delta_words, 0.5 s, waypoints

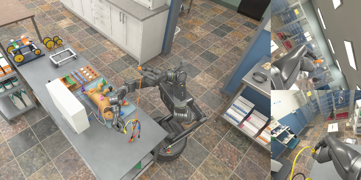R -25 1143 602, 67 54 -52, -64 5 -77, 1, tips 14 35 124, 16 57 125, 7 44 66, -10 40 58, -21 40 53. L 60 630 664, -91 -30 27, 29 0 96, 0, tips 14 -38 124, 16 -60 126, 7 -45 63, -10 -43 56, -22 -42 51. Base. Camera 1446, 3 76 65, 100 -5 0

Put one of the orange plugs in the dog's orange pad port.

R right 13 up 128 away 5 tipnear 6 cw 9 tipright 12 close 1t505519493i503482493m500501497r500500499l500500499 L left 1 cw 1t504475489i505526488m500500500r500500500l501501501 B500500500
